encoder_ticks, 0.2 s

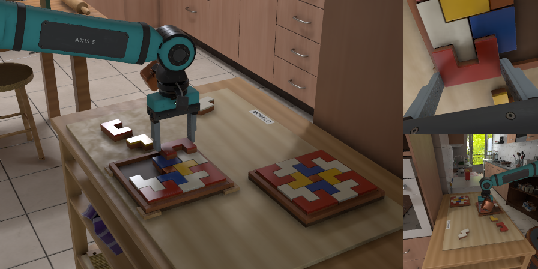R joints -13 12 93 0 75 -97, 753 162 55, 0 -1 -100, -94 -34 1, 76. Camera 639 -1027 704, 13 87 -47, 99 -15 0
1897,2184,3109,2045,2900,947,76

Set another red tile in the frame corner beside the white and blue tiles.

1897,2185,3116,2045,2892,947,69
